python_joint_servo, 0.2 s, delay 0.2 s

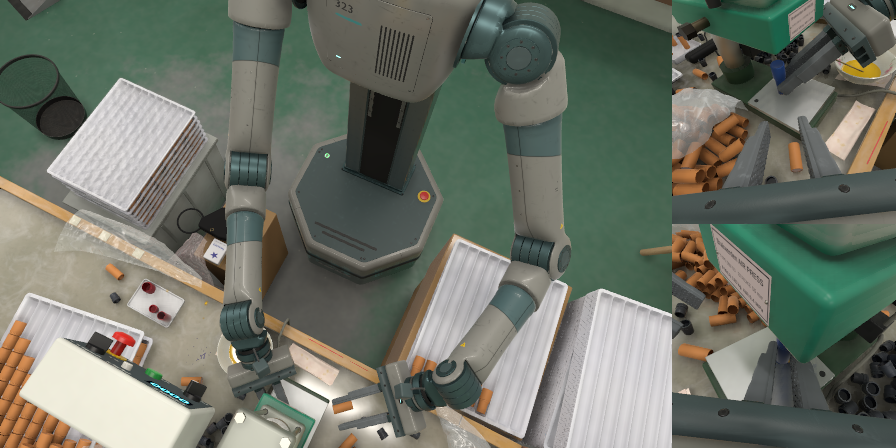R joints 37 -5 -29 65 -148 48 -22, 795 122 57, 57 58 -59, 71 -70 0, 18. L joints 26 33 -21 89 -111 57 142, 720 224 90, 53 -62 -59, -76 -65 0, 38. Torso joints 746. Base. Camera 699 189 1136, -31 -14 -94, -42 91 1
right.servo_j([0.640, -0.089, -0.509, 1.136, -2.589, 0.837, -0.390])
right.gripper.move(0.018)
left.servo_j([0.447, 0.574, -0.363, 1.562, -1.931, 0.999, 2.477])
left.gripper.move(0.038)
torso.move(0.746)
base.move(0.000, 0.000, 0.000)

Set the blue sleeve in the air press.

right.servo_j([0.640, -0.090, -0.510, 1.129, -2.589, 0.832, -0.392])
right.gripper.move(0.034)
left.servo_j([0.447, 0.573, -0.363, 1.560, -1.929, 0.999, 2.476])
